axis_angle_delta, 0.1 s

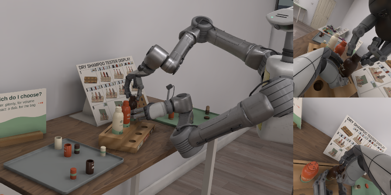R 674 -111 1003, -1 -2 -100, 87 -49 0, 35, tips 14 25 134, 26 76 135, 7 76 135, -11 44 71. L 669 -110 926, 91 -18 -37, -19 -98 0, 38, tips 14 -23 134, 25 -77 135, 7 -78 135, -11 -47 60. Base. Camera 214 1503 1497, 23 -93 -28, -96 -26 7

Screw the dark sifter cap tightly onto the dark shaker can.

right position: 0.0 -0.1 0.0; rotation: 0.03 0.00 1.00 24.6; gripper: 3.6; index: 0.0 0.0 0.0; middle: 0.0 0.0 0.0; ring: 0.0 0.0 0.0
left position: 0.0 0.0 0.0; gripper: 2.3; thumb: 0.0 -1.7 -0.3; index: 0.0 0.8 -0.2; middle: 0.0 0.8 -0.2; ring: 0.0 0.1 0.0
base: 0.0 0.0 0.0
